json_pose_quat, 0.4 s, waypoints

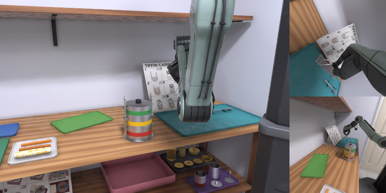R 384 -498 187, -23 -45 -86, 88 -48 1, 1, tips 19 41 148, 22 68 150, 8 54 75, -14 52 67. Base. Camera -114 542 433, 56 -79 -26, -82 -58 1
{"arm": {"position": [0.384, -0.498, 0.187], "rotation": [0.139, 0.830, 0.492, -0.224], "gripper": 0.001, "thumb": [0.019, 0.041, 0.148], "index": [0.022, 0.068, 0.150], "middle": [0.008, 0.054, 0.075], "ring": [-0.014, 0.052, 0.067]}, "base": [0.000, 0.000, 0.000]}

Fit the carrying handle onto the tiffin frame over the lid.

{"arm": {"position": [0.415, -0.364, 0.244], "rotation": [0.131, 0.830, 0.495, -0.220], "gripper": 0.000, "thumb": [0.021, 0.055, 0.144], "index": [0.024, 0.054, 0.145], "ring": [-0.013, 0.051, 0.068]}}
